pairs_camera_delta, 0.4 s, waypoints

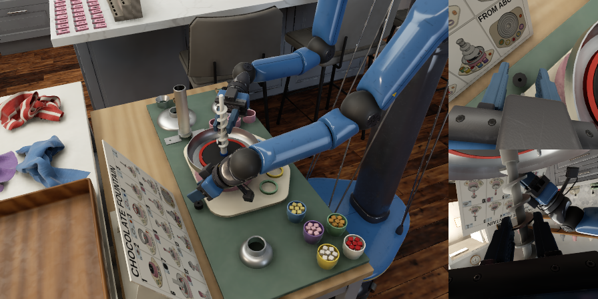R -4 -66 1069, -31 80 -52, 94 19 -27, 29. L -74 117 1030, -56 37 74, 49 -58 65, 41. Base. Camera 835, -3 -76 -64

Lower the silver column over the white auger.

R: position x=+1 y=-3 z=+3 rotation rx=+0.1 ry=+0.0 rz=+0.0 grip=+17 | L: position x=+0 y=+0 z=+0 | base forward=+0 left=+0 turn_left=+0.0
